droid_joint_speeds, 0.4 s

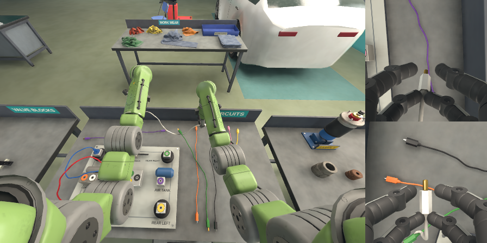R joints -12 22 42 47 52 -144 -127, 606 -109 177, 1 -7 -100, -97 -26 1, 19, tips 18 -18 147, 18 18 147, -18 8 146, -18 -10 146. L joints 1 27 59 20 33 -131 -141, 641 265 235, 2 26 -97, 100 -8 0, 19, tips 18 17 147, 18 -18 147, -18 -12 147, -18 5 144. Torso joints 748. Base. Camera 115 -3 808, 62 2 -78, 3 -100 0

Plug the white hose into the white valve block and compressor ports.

[0.00, -0.01, 0.00, 0.02, -0.01, 0.00, 0.00, 0.84, 0.000, 0.000, 0.000, 0.000, 0.000, 0.000, 0.000, 0.000, 0.000, 0.000, 0.000, 0.000, 0.00, 0.00, 0.00, -0.01, 0.01, -0.01, 0.01, 0.85, 0.000, 0.000, 0.000, 0.000, 0.000, 0.000, 0.000, 0.000, 0.000, 0.000, 0.000, 0.000, 0.000, -0.114, 0.141, 0.104]
